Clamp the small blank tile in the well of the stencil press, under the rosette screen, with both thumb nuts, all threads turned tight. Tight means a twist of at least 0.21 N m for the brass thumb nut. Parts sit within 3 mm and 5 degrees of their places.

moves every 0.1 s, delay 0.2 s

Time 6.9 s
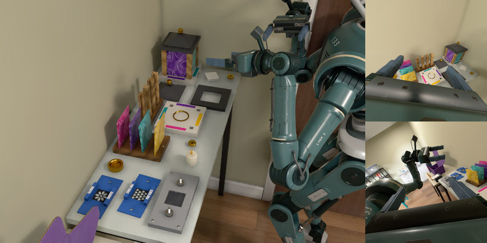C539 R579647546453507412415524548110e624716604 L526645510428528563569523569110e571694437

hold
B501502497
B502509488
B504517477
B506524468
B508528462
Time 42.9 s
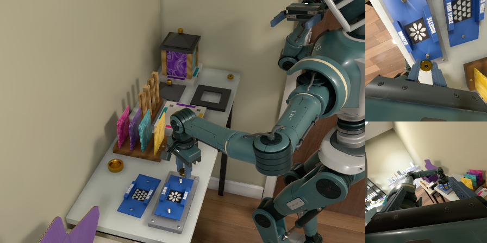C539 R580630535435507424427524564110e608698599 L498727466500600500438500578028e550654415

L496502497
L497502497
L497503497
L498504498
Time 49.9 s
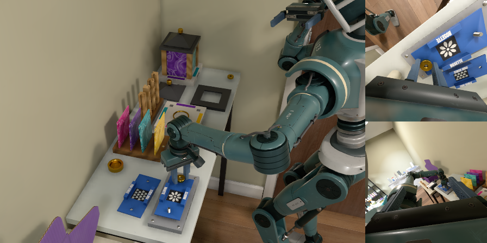C539 R580630535435507424427524564110e607698599 L495732464500600500412500452029e548654416

hold
L501500500500525499500
L501500500500549499500
L501500500500559500500e500502499
L501500500500560499500
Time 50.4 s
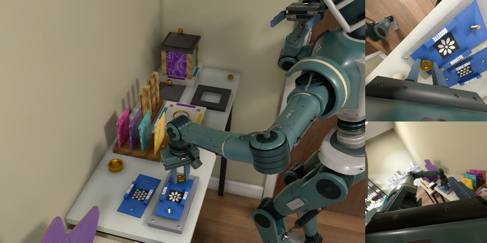C539 R580630535435507424427524564110e607698599 L495732464500600500403500475029e548654416

L501500500500560499500
L500500500500561500500
L500500500500560499500
L500500500500560499500
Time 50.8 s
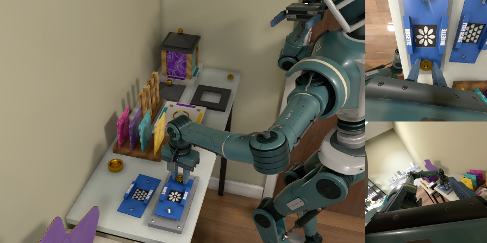C539 R580630535435507424427524564110e607698599 L495732464499600499419500559029e548654416

L500500500500560500500e500502499
L500500500500560500500
L500500500500560499500
L500500500500561500500
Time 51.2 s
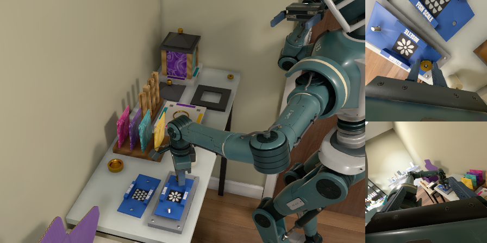C539 R580630535435507424427524564110e607698599 L495732464499600499494501600029e548654416

L500500500501560500500
L500500501501560499500e500502499
L500500501500560500500
L500500501500560500500
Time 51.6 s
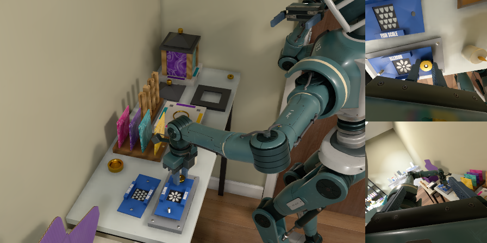C539 R580630535435507424427524564110e607698599 L495732464499600500574501567029e548653416

L500500501501560499500
L501500501501560499500
L501500501500560499500
L501500501500560499500e500502499
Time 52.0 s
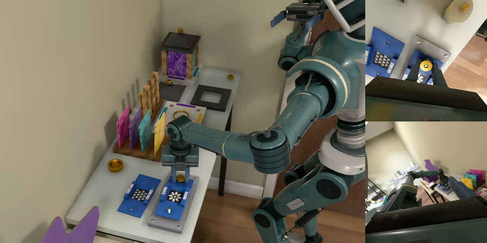C539 R580630535435507424427524564110e607698599 L495732464499600500599501485029e548653415

L501500501500560499500
L501500501500560499500
L501500501500560499500
L501500500500560499500
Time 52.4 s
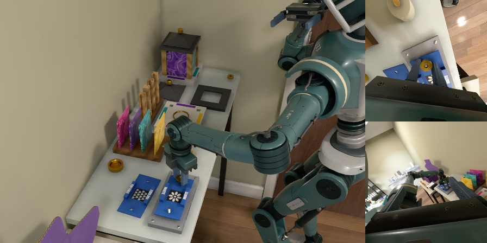C539 R580630535435507424427524564110e607698599 L495732464499600500551501414029e548654415

L501500500500560499500e499502500
L501500500500556499510
L501500500500536499508
hold
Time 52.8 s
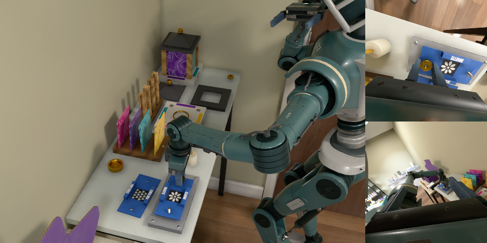C539 R580630535435507424427524564110e607698599 L495732464500600500466500406029e548653416

L500500500500502500500
hold
hold
L500500500500475500500
